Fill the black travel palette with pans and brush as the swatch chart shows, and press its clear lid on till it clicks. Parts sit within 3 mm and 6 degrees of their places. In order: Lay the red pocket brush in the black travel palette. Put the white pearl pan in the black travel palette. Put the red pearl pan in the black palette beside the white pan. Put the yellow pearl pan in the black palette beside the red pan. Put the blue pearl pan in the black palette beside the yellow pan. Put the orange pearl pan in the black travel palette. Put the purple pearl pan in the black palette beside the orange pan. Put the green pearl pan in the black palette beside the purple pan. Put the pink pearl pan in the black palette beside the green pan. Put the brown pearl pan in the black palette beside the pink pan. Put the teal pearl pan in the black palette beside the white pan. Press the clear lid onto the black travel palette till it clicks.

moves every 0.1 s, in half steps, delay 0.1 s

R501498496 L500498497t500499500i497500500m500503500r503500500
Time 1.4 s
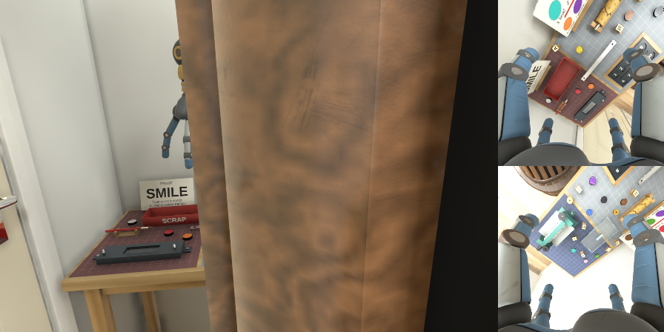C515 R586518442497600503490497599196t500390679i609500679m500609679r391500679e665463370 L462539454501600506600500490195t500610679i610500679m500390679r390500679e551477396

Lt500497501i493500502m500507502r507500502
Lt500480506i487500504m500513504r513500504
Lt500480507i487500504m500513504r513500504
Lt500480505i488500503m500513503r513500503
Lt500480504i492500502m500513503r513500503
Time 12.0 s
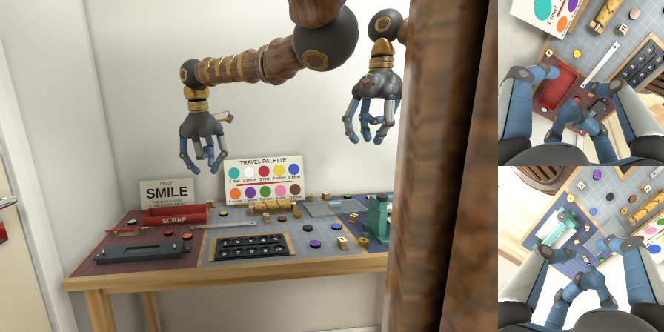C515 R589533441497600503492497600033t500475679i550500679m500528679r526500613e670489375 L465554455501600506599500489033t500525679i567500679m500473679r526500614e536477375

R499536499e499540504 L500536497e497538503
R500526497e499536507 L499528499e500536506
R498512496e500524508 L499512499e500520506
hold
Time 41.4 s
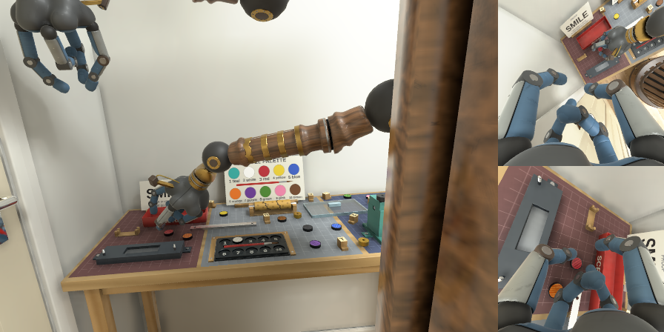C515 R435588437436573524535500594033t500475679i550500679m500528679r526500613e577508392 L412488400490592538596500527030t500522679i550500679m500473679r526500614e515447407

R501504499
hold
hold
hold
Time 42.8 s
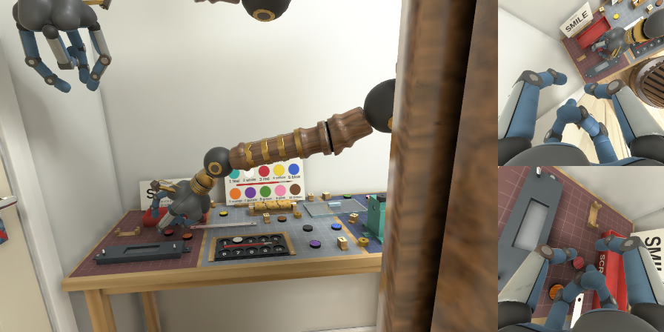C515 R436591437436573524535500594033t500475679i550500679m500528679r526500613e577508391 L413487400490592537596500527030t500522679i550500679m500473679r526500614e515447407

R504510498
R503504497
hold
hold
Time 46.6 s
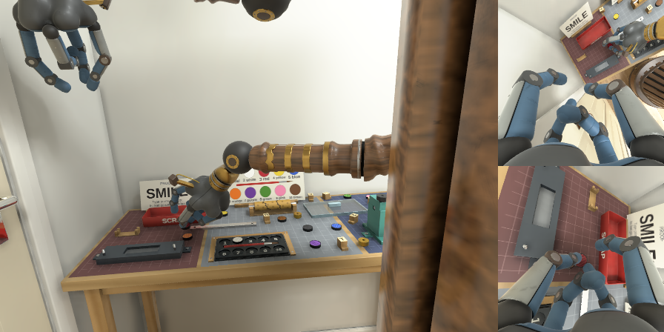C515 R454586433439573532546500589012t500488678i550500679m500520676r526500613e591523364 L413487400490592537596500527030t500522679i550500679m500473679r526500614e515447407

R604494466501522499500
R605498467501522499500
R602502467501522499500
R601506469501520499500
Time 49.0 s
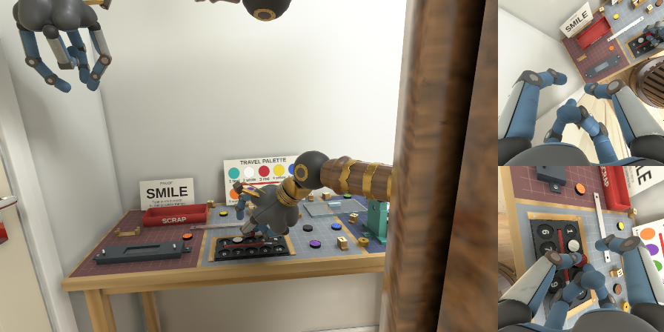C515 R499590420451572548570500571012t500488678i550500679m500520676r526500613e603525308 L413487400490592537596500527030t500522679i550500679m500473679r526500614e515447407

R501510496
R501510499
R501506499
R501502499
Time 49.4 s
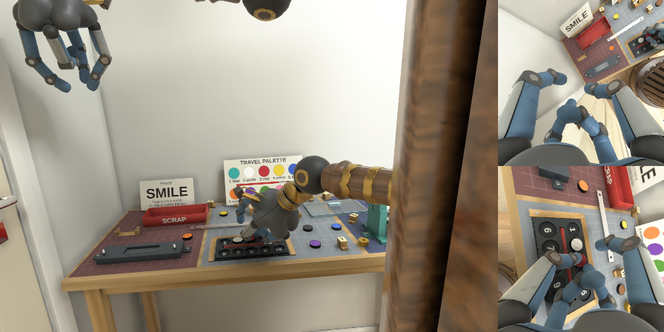C515 R499592419451573548570500571012t500488678i550500679m500520676r526500613e603525308 L413487400490592537596500527030t500522679i550500679m500473679r526500614e515447407

R501502499
hold
hold
Rt500496500m500503500
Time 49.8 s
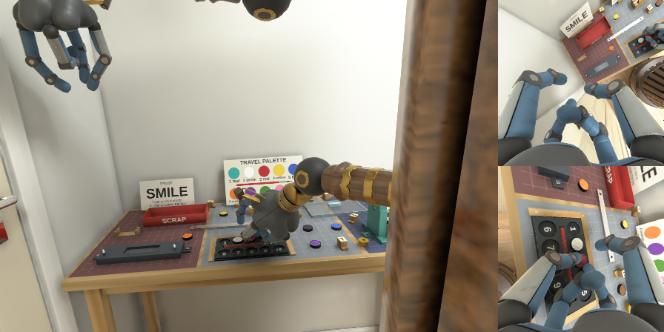C515 R500593420451572548570500571012t500488678i550500679m500520676r526500613e603525308 L413487400490592537596500527030t500522679i550500679m500473679r526500614e515447407

hold
hold
Rt500496500m500503500
Rt500496500m500503500
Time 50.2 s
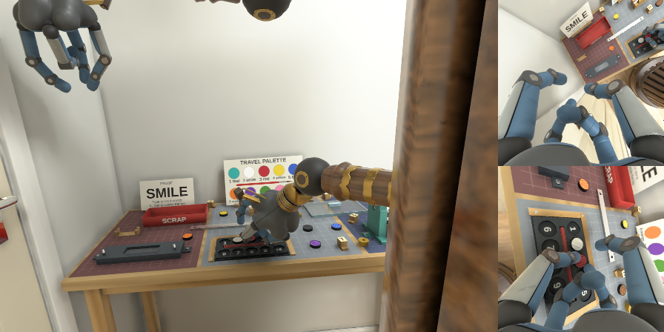C515 R499593420451572548570500571018t500485678i550500679m500522676r526500613e603525308 L413487400490592537596500527030t500522679i550500679m500473679r526500614e515447407

Rt500496500
Rt500496500m500504501
Rt500496501m500503502
Rm500501501
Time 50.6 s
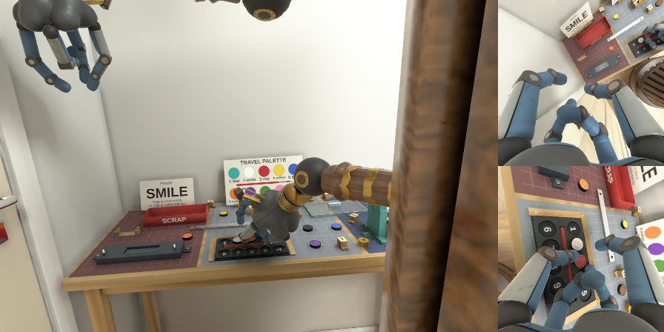C515 R499593420451572548570500571026t500480678i550500679m500525676r526500613e603525308 L413487400490592537596500527030t500522679i550500679m500473679r526500614e515447407

Rm500500501
Rm500500501
Rm500500501
hold
R501494499
R501488499
R499482501
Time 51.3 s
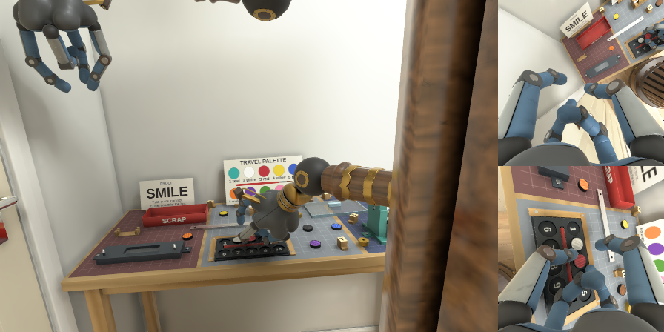C515 R499592420451572548570500571030t500478679i550500679m500527678r526500613e603525308 L413487400490592537596500527030t500522679i550500679m500473679r526500614e515447407

R495476511500498500500
R484476534499494499500
R471476557499492499500
R461480576497490497500
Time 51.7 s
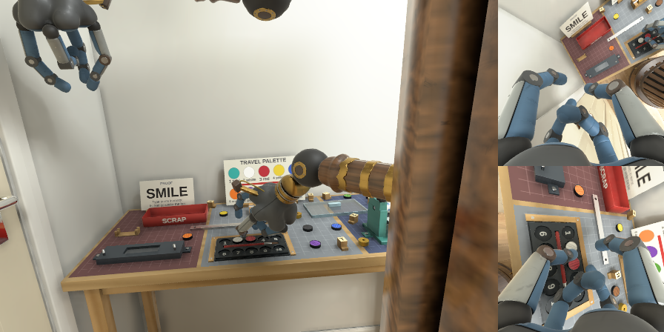C515 R497588423450573547569500573030t500478679i550500679m500527678r526500613e602526313 L413487399490592537596500527030t500522679i550500679m500473679r526500614e515447407

R456484588497488497500
R453488593497486497500
R450492593497486497500
R452496592497486497500
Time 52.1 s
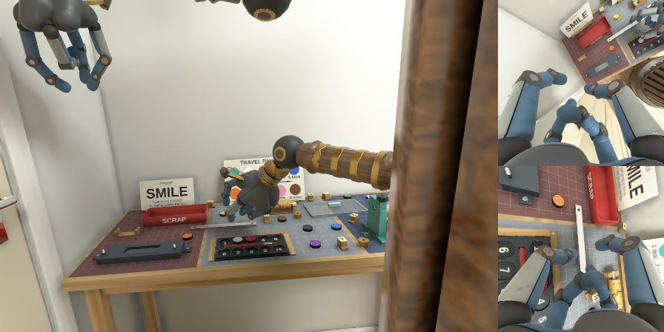C515 R487585441448575542562500578030t500478679i550500679m500527678r526500613e599528340 L413487400490592537596500527030t500522679i550500679m500473679r526500614e515447407

R454500589499488499500
R463504577499490499500
R469508559497492500500
R480510539e486476564
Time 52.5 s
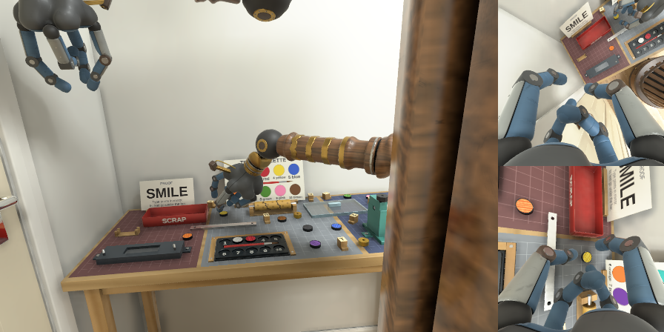C515 R477586460447577536555499583030t500478679i550500679m500527678r526500613e594523367 L413487400490592537596500527030t500522679i550500679m500473679r526500614e515447407

R491510519
R499510507
R500508500
R501504499
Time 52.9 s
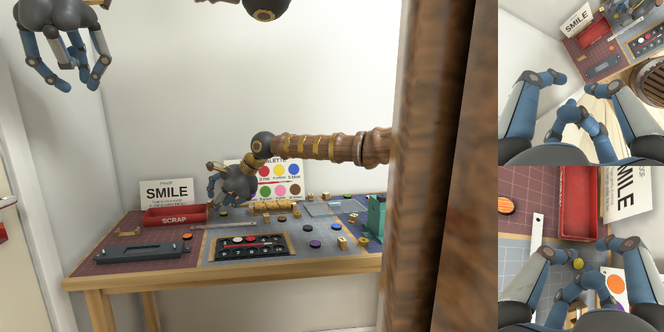C515 R474588466446577534554500584030t500478679i550500679m500527678r526500613e592520376 L413487400490592537596500527030t500522679i550500679m500473679r526500614e515447407

hold
hold
hold
R507508501
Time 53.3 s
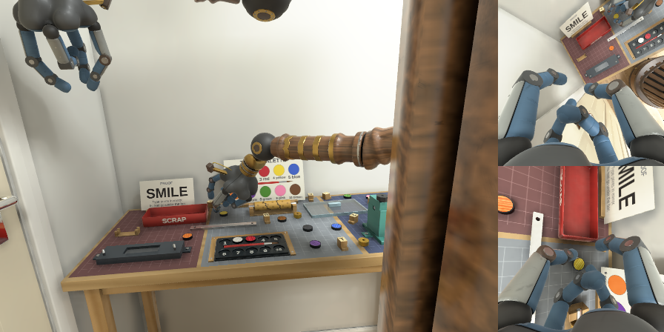C515 R474589466446577534554500584030t500478679i550500679m500527678r526500613e592519376 L413487400490592537596500527030t500522679i550500679m500473679r526500614e515447407

R510518504
R510520504
R507514501
R506510500
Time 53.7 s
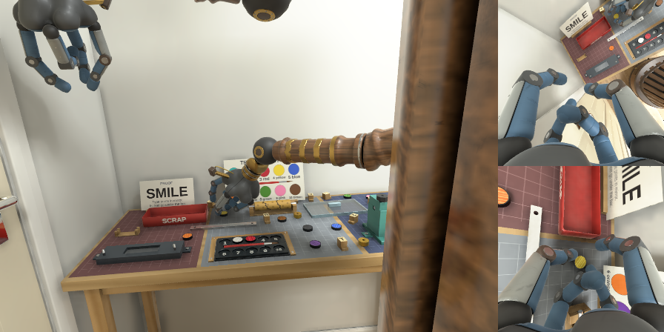C515 R475593467446577534554500584030t500478679i550500679m500527678r526500613e592519376 L413487400490592537596500527030t500522679i550500679m500473679r526500614e515447407

R501504499
R501500499
hold
hold
hold
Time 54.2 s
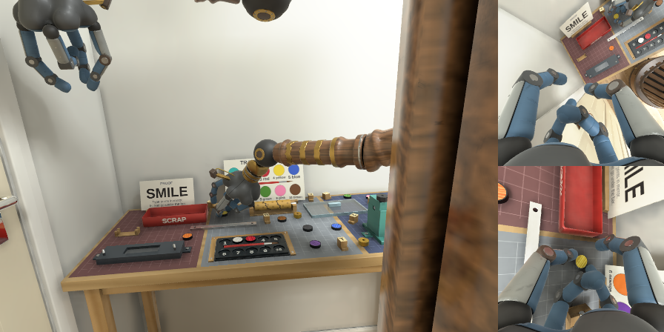C515 R476594467446577534554500584030t500478679i550500679m500527678r526500613e592519376 L413487400490592537596500527030t500522679i550500679m500473679r526500614e515447407

Rt500505499m500497500
Rm500494498
Rt500505499m500494497
Rt500505499m500494497
Rt500505499m500495498
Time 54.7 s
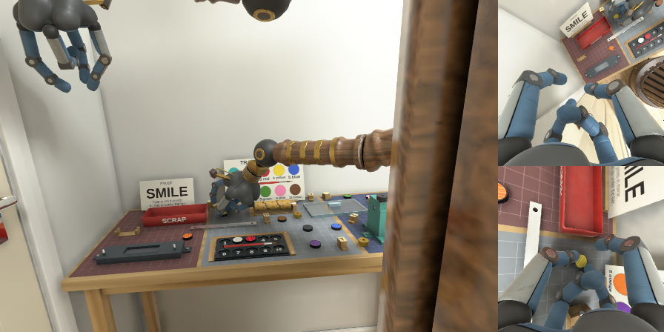C515 R476594467446577534554500584019t500483678i550500679m500522676r526500613e592519376 L413487400490592537596500527030t500522679i550500679m500473679r526500614e515447407

Rt500505499m500495498
Rt500505499
Rt500505499m500496498
Rt500506498
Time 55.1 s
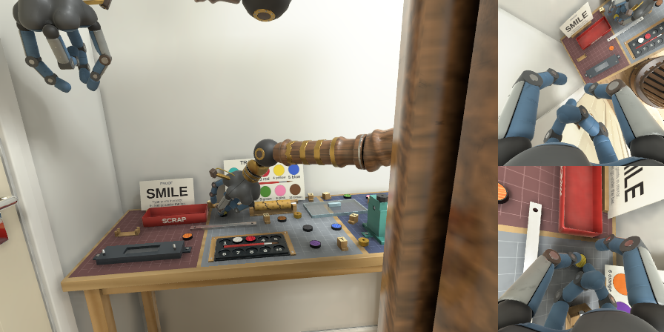C515 R476594467446577534554500584013t500487678i550500679m500519676r526500613e592519376 L413487400490592537596500527030t500522679i550500679m500473679r526500614e515447407

hold
hold
hold
R501496499
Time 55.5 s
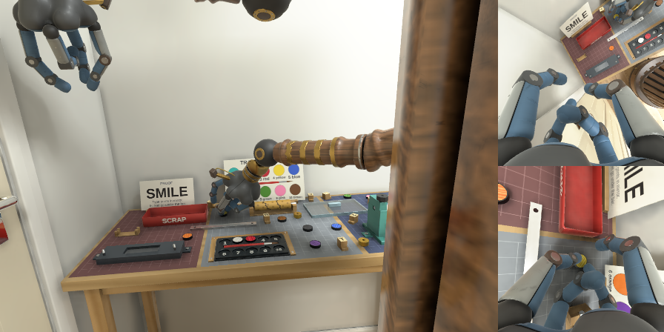C515 R476594467446577534554500584012t500489678i550500679m500520676r526500613e592519376 L413487400490592537596500527030t500522679i550500679m500473679r526500614e515447407

R501494499
R501490499
R501482499
R503474494
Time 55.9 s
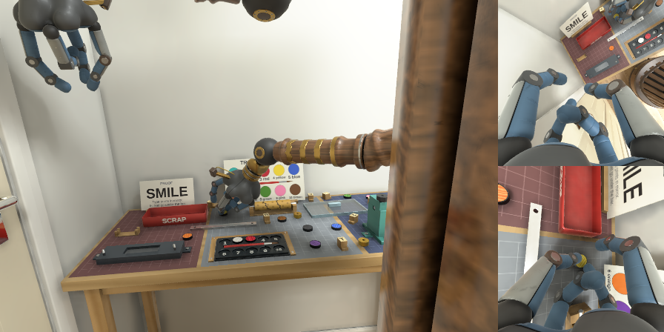C515 R476593467446577534554500584012t500489678i550500679m500520676r526500613e592519376 L413487400490592537596500527030t500522679i550500679m500473679r526500614e515447407

R512468481501502499500
R523464464500504500500
R538468439500508500500
R550474424500510500500
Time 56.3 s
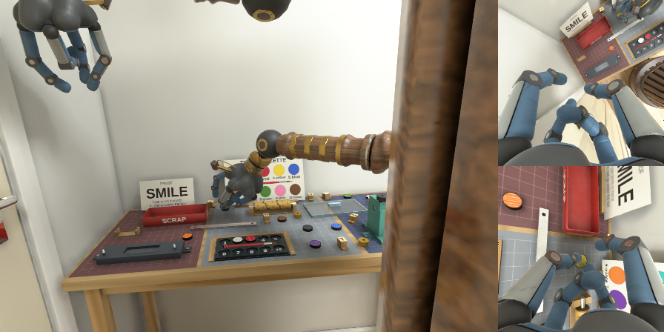C515 R479586462447577536556500583012t500489678i550500679m500520676r526500613e594522370 L413487400490592537596500527030t500522679i550500679m500473679r526500614e515447407

R554484414500512500500
R557490413500512500500
R558498412501512499500
R557504411501512499500
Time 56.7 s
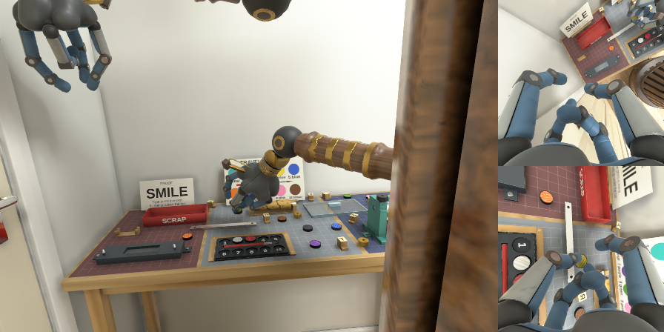C515 R492582444450577540563500578012t500489678i550500679m500520676r526500613e599528344 L413487400490592537596500527030t500522679i550500679m500473679r526500614e515447407

R555510412500512500500
R553512418500512500500e502486381
R546516431501508499500
R534518447501506499500
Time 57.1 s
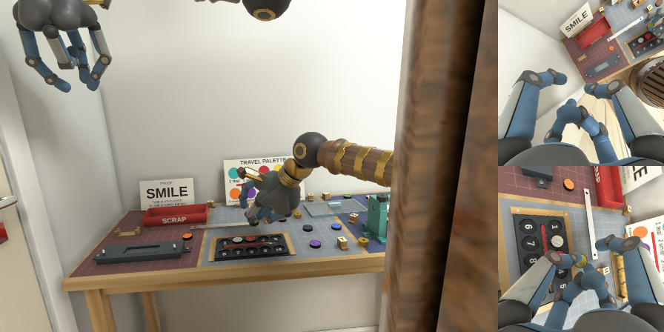C515 R504584427453576544569500573012t500489678i550500679m500520676r526500613e601527316 L413487400490592537596500527030t500522679i550500679m500473679r526500614e515447407

R522520465e510494469
R511516483
R505512491
R504506498
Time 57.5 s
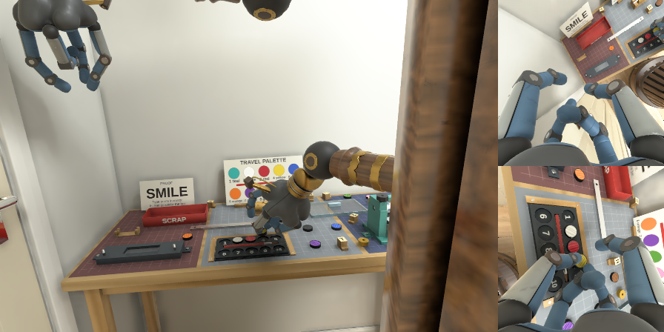C515 R508588421454576545570500571012t500489678i550500679m500520676r526500613e603525306 L413487400490592537596500527030t500522679i550500679m500473679r526500614e515447407

R501502499
R501502499
hold
hold
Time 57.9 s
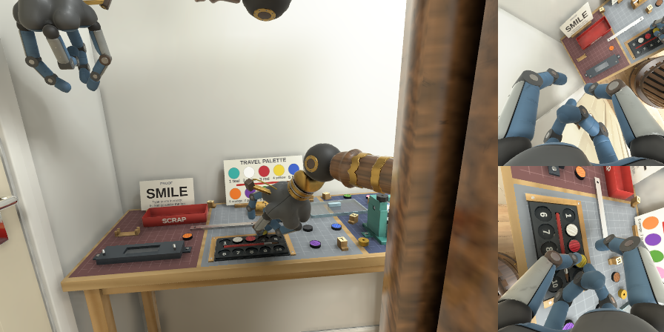C515 R508589421454577545570500571012t500489678i550500679m500520676r526500613e603525306 L413487400490592537596500527030t500522679i550500679m500473679r526500614e515447407

hold
R503502497
R503506497
R501510496
R503510497
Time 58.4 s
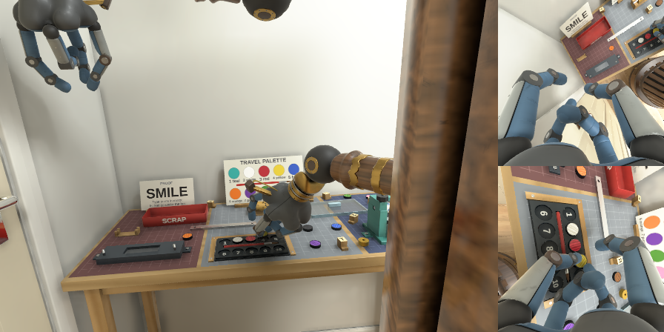C515 R508590420454577545570500571012t500489678i550500679m500520676r526500613e603525306 L413487400490592537596500527030t500522679i550500679m500473679r526500614e515447407

R503508497
R501506499
hold
R501502499
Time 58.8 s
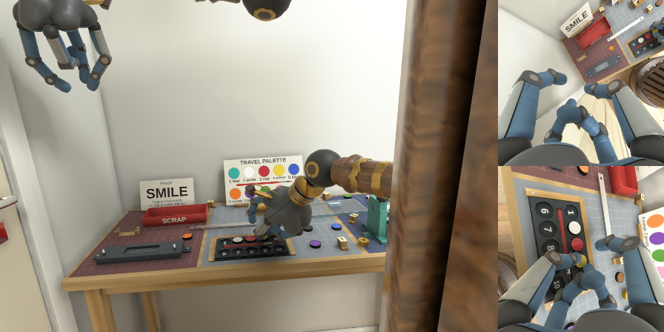C515 R508592420454577545570500571012t500489678i550500679m500520676r526500613e603525306 L413487400490592537596500527030t500522679i550500679m500473679r526500614e515447407

hold
hold
hold
Rt500496500m500503500
hold
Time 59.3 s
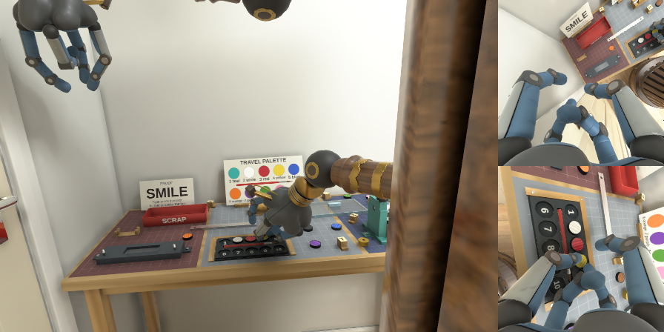C515 R508593420454577545570500571012t500489678i550500679m500520676r526500613e603525306 L413487400490592537596500527030t500522679i550500679m500473679r526500614e515447407

hold
Rt500496500m500503500
Rt500496500m500505502
Rt500496500m500504502
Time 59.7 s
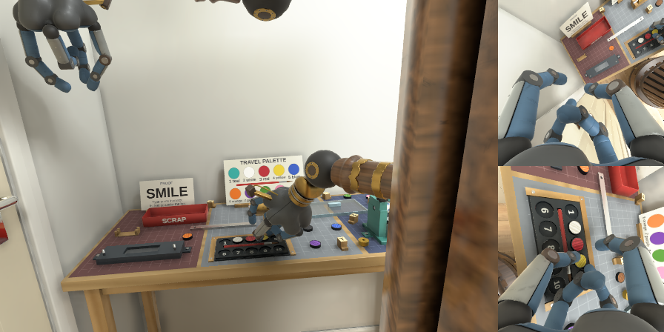C515 R508593420454577545570500571020t500484678i550500679m500523676r526500613e603525306 L413487400490592537596500527030t500522679i550500679m500473679r526500614e515447407

Rt500495501m500502502
Rm500501501
hold
hold
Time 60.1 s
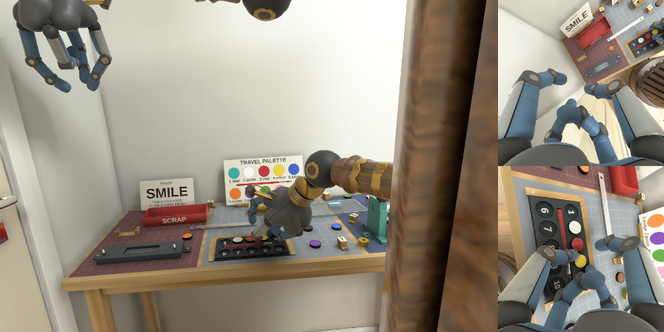C515 R508593420454577545570500571030t500478679i550500679m500527678r526500613e603525306 L413487400490592537596500527030t500522679i550500679m500473679r526500614e515447407

R500494500
R501488499
R504482498500502500500
R508480500500506500500e509502503
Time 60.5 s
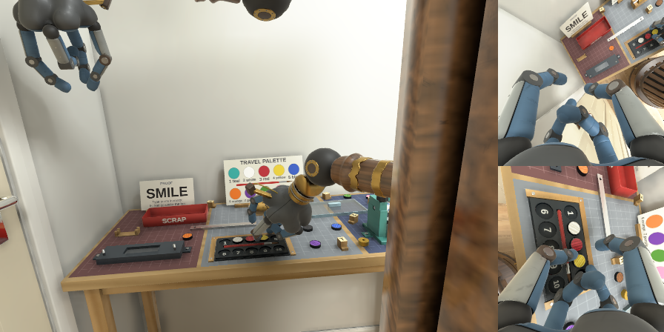C515 R508591420454577545570500571030t500478679i550500679m500527678r526500613e603525306 L413487400490592537596500527030t500522679i550500679m500473679r526500614e515447407

R518480504500514500500e514502502
R527482506500522500500e513500498
R538484509500528500500e510498493
R546488510500534500500e510496490
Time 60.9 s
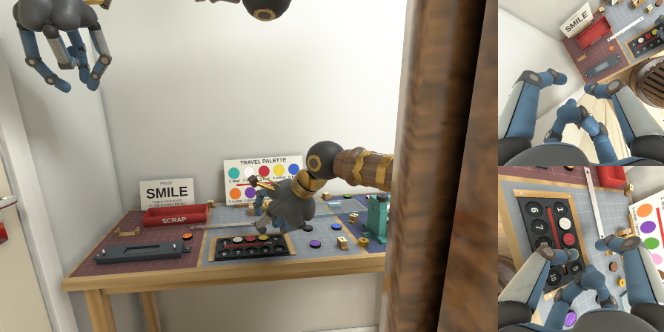C515 R513587422460577550579500562030t500478679i550500679m500527678r526500613e605525305 L413487400490592537596500527030t500522679i550500679m500473679r526500614e515447407

R547490511501536501500e507498493
R548492513500536500500e500498492
R548494513501536499500e497500497
R548492513501538499500e500500503
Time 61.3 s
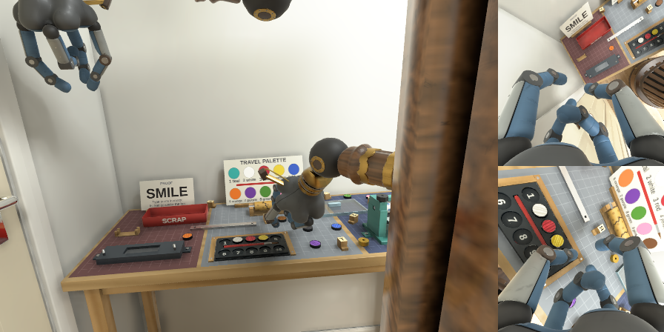C515 R524585425475577559592500539030t500478679i550500679m500527678r526500613e607524302 L413487400490592537596500527030t500522679i550500679m500473679r526500614e515447407

R550494511500536500500e497500503
R548496513500536500500e496502507
R548498513501536499500e495504511
R550498514501536499500e495506517
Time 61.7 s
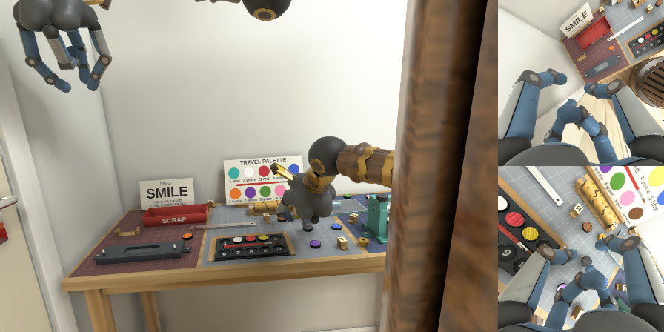C515 R535585428491577564599501513030t500478679i550500679m500527678r526500613e607524302 L413487400490592537596500527030t500522679i550500679m500473679r526500614e515447407

R551498515500536500500e492506520
R553500514500536500500
R556504514500536497500
R554506515500536497500
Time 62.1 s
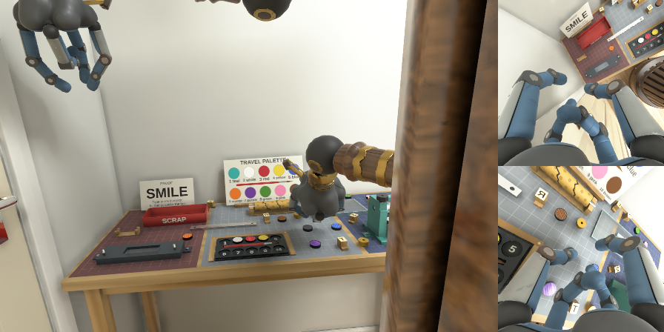C515 R547585432509576564599501486030t500478679i550500679m500527678r526500613e605524304 L413487400490592537596500527030t500522679i550500679m500473679r526500614e515447407

R550506514500530500500
R544508511500522500500
R531512508500512500500
R518512504
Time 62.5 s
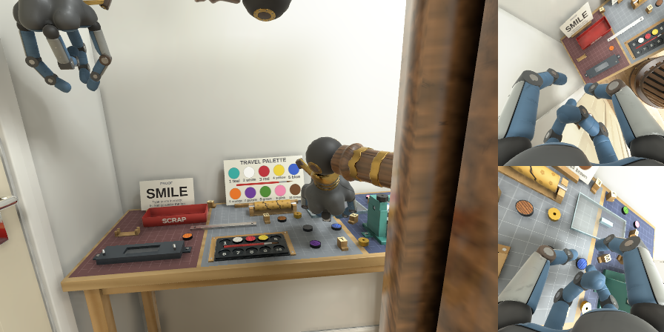C515 R558587435522576561594500466030t500478679i550500679m500527678r526500613e603525307 L413487400490592537596500527030t500522679i550500679m500473679r526500614e515447407

R508510500
R504506498
R501504499
hold
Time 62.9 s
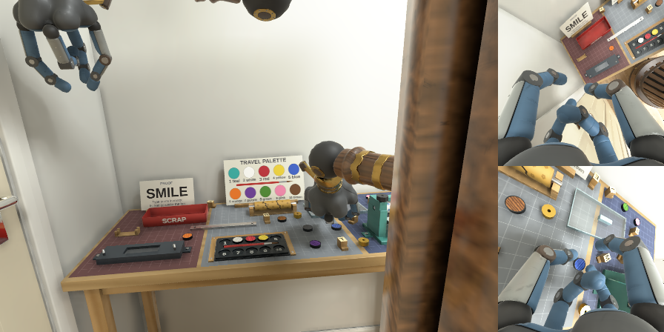C515 R559589436522576561594500465030t500478679i550500679m500527678r526500613e603525307 L413487400490592537596500527030t500522679i550500679m500473679r526500614e515447407

hold
hold
R505502494
R511504491
R511504491
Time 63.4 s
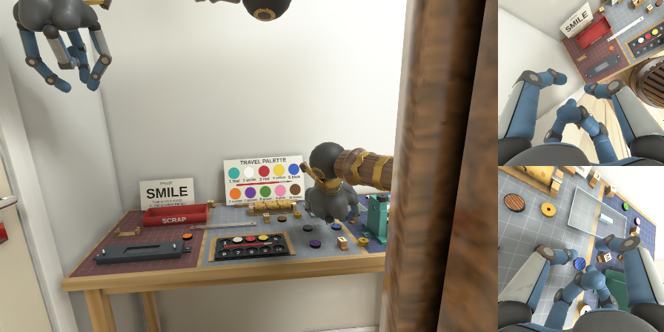C515 R560590435522576560594500465030t500478679i550500679m500527678r526500613e603525307 L413487400490592537596500527030t500522679i550500679m500473679r526500614e515447407

R510504493e510500504
R507508496
R504510498
R503514497
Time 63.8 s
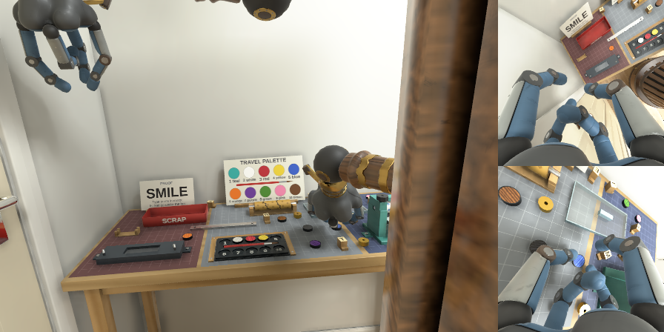C515 R562591434522576561594500466030t500478679i550500679m500527678r526500613e604525306 L413487400490592537596500527030t500522679i550500679m500473679r526500614e515447407

R501514499
R501510499
R501504499
R500502497
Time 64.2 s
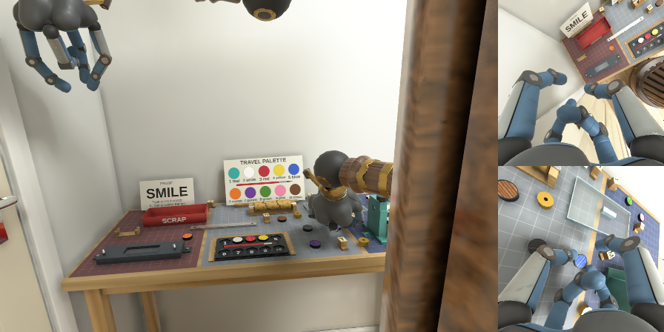C515 R562594434522576561594500465030t500478679i550500679m500527678r526500613e604525306 L413487400490592537596500527030t500522679i550500679m500473679r526500614e515447407

hold
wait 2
Rt500505499m500497500
Rm500494498
Rt500505499m500494497
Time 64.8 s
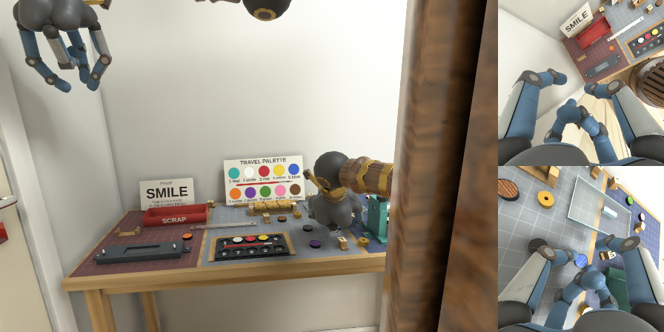C515 R562594434522576561594500465026t500480678i550500679m500526679r526500613e604525306 L413487400490592537596500527030t500522679i550500679m500473679r526500614e515447407

Rt500505499m500494497
Rt500505499m500495498
Rt500505499
Rt500505499m500495498
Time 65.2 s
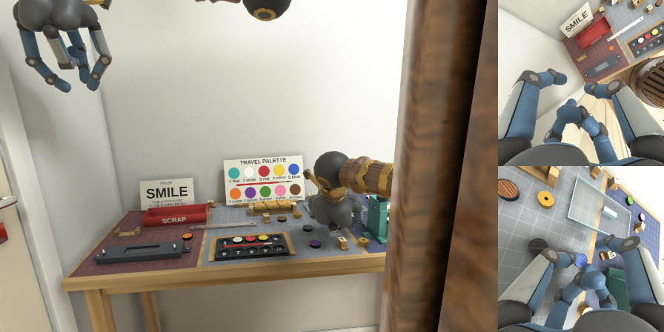C515 R562594434522576561594500465014t500486677i550500679m500520676r526500613e604525306 L413487400490592537596500527030t500522679i550500679m500473679r526500614e515447407

R501500499t500505499
hold
Rt500506497
hold
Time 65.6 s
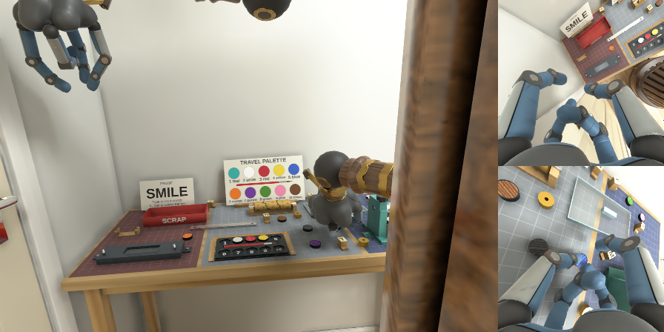C515 R562594434522576561594500466012t500488678i550500679m500520676r526500613e604525306 L413487400490592537596500527030t500522679i550500679m500473679r526500614e515447407

hold
R501498499
hold
R501494499
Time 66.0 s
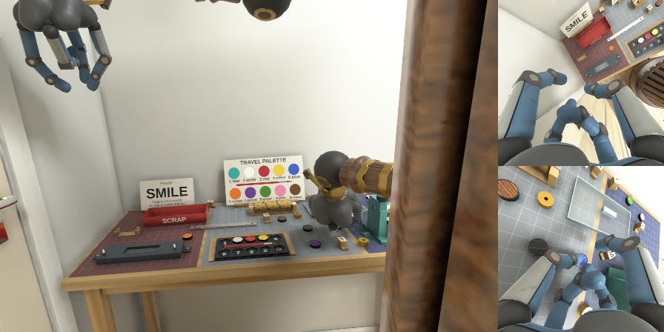C515 R562594434522576561594500465012t500489677i550500679m500521677r526500613e604525306 L413487400490592537596500527030t500522679i550500679m500473679r526500614e515447407

R500490500
R499486499500498500500
R494482497500494500500
R487482493500488500500
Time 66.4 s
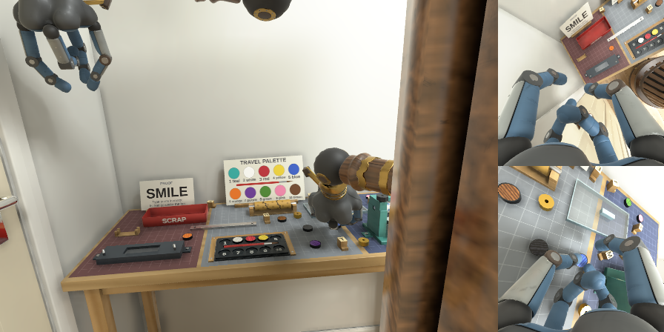C515 R561592434521576561594500467012t500489677i550500679m500521677r526500613e604525306 L413487400490592537596500527030t500522679i550500679m500473679r526500614e515447407

R479486491500482500500
R470486488500474500500
R464486485501466499500
R461488486503464500500
